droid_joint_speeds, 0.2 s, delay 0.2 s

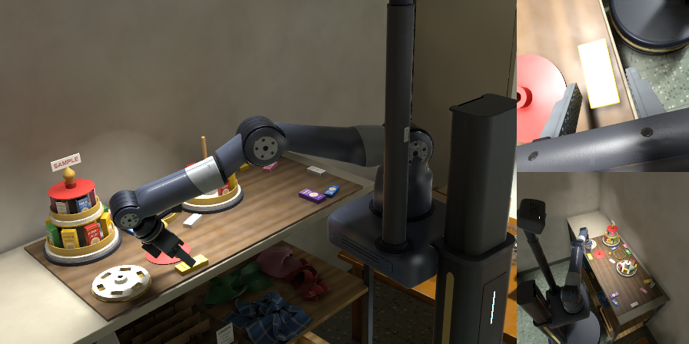R joints -70 84 21 -14 107 -25, 303 510 54, 4 -57 -82, -100 -8 1, 50. Torso joints 588. Base. Camera -924 1080 890, 76 -50 -42, -57 -82 -6

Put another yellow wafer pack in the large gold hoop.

[0.00, -0.01, 0.02, 0.00, -0.01, 0.00, 0.55, 0.000, 0.000, 0.000, 0.00]
